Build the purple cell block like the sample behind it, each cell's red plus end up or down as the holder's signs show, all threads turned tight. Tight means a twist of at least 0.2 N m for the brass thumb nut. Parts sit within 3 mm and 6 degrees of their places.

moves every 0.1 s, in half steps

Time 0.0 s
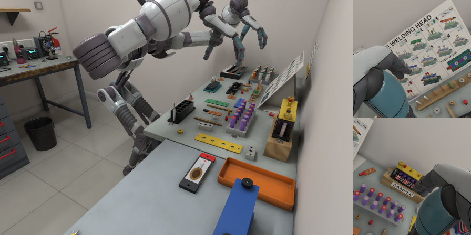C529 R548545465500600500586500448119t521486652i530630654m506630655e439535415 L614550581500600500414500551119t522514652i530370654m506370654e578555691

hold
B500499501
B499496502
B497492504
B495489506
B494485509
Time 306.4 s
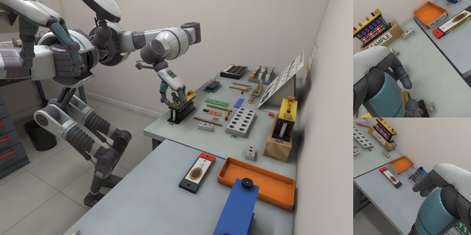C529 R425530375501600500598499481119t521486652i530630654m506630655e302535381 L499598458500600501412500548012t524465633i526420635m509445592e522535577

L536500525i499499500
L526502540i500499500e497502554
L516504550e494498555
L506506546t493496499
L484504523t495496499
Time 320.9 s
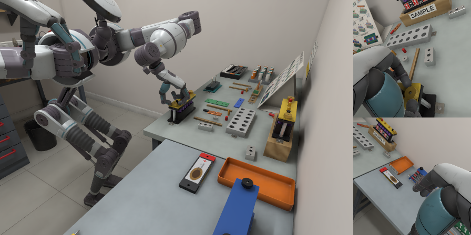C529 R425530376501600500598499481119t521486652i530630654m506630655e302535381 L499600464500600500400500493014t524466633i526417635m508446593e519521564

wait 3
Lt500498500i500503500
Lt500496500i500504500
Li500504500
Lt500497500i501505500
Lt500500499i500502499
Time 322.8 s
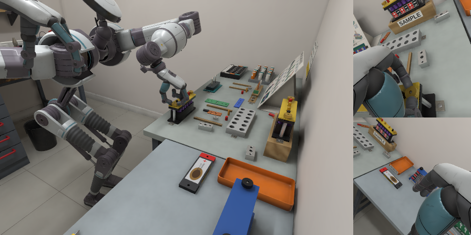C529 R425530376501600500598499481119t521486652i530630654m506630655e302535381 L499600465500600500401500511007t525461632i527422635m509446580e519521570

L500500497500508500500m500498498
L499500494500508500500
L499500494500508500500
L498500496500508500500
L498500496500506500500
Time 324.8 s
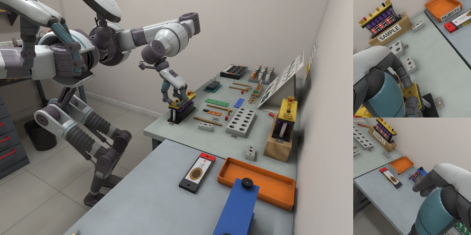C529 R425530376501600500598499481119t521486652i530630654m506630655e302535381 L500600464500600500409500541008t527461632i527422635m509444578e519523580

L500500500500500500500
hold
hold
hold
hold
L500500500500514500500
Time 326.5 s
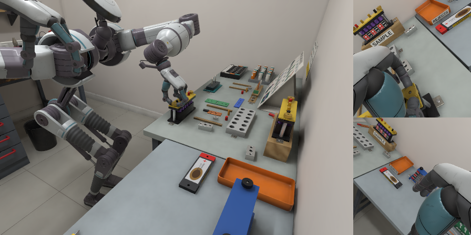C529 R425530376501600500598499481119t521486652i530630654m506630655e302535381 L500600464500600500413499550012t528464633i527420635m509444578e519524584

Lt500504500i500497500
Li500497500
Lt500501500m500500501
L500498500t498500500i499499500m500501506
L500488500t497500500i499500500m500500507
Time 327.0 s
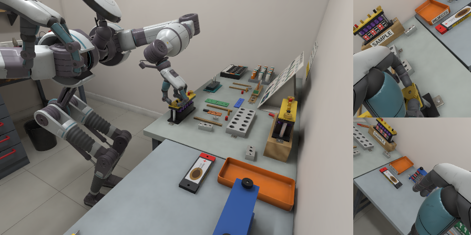C529 R425530376501600500598499481119t521486652i530630654m506630655e302535381 L500599464500600500414499550016t527467633i526416635m509445582e519524584

L502472501t497502501i499498500m500500507e493476505
L502448510t498506501i499495500m500500507
L504430527500502500500t499509502i499492500m500501506
L509432555500508500500t499508501i498492501m500501505
L515440580500512500500t499505501e471478611
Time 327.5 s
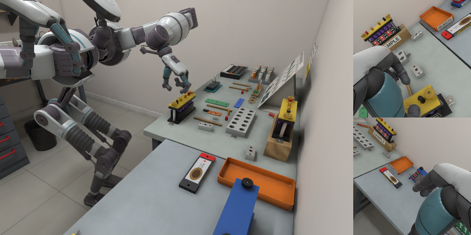C529 R425531375501600501598499481119t521486652i530630654m506630655e302535382 L501584472500600500416500554029t524476634i524407636m509446592e516517593

L517446592500512500500e463486623
L519450593500512500500e458496623
L517456587500512503500e455504616
L514460577500510503500e455504598
L509472555502506501500
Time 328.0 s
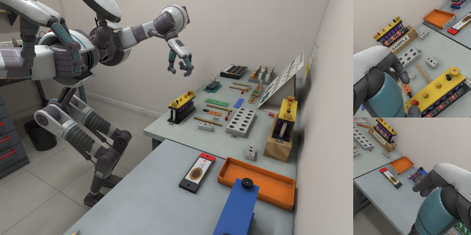C529 R425530376501600500598499481119t521486652i530630654m506630655e302535381 L506572495500600500422500562031t524477635i524406636m509446593e505516625

L506482534
L504492514500502500500
hold
hold
hold
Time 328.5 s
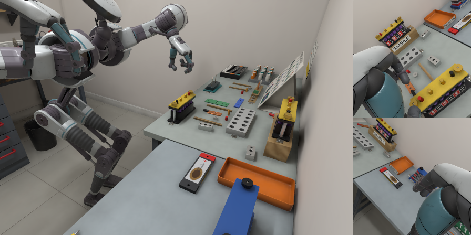C529 R425530376501600500598499481119t521486652i530630654m506630655e302535381 L506570498500600500422500563031t524477635i524406636m509446593e502517630

hold
hold
hold
hold
hold
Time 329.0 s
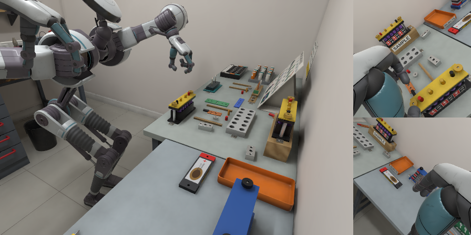C529 R425530376501600500598499481119t521486652i530630654m506630655e302535381 L506570498500600500422500563031t524477635i524406636m509446593e502517630

hold
hold
hold
hold
hold
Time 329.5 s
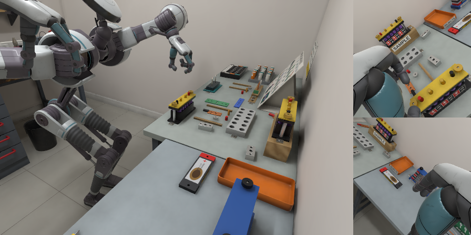C529 R425530376501600500598499481119t521486652i530630654m506630655e302535381 L506570498500600500422500563031t524477635i524406636m509446593e502517630

done
